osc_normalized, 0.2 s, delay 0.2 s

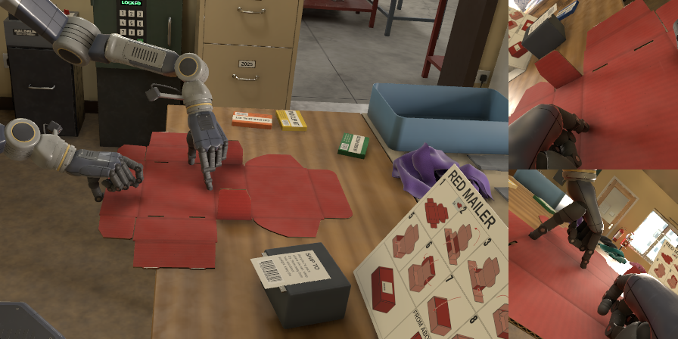R 430 -32 2, 47 0 -88, 88 0 47, 31, tips 16 15 107, 16 78 107, 6 44 74, -10 40 66, -22 39 60. L 592 51 12, 1 0 -100, -34 94 0, 74, tips 15 14 122, 15 -106 124, 6 -44 74, -10 -40 66, -21 -39 60. Base. Camera 549 -1104 675, 12 86 -49, 99 -9 9

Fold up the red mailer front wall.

[0.094, -0.002, 0.143, 0.000, 0.000, 0.000, 0.38, 0.002, 0.006, -0.007, 0.000, 0.000, 0.000, 0.000, 0.000, 0.000, 0.000, 0.000, 0.000, 0.000, 0.000, 0.000, -0.002, -0.003, 0.002, 0.000, 0.000, 0.000, -0.22, -0.002, -0.007, 0.001, 0.000, 0.000, 0.000, 0.000, 0.000, 0.000, 0.000, 0.000, 0.000, 0.000, 0.000, 0.000, 0.000, 0.000, 0.000]
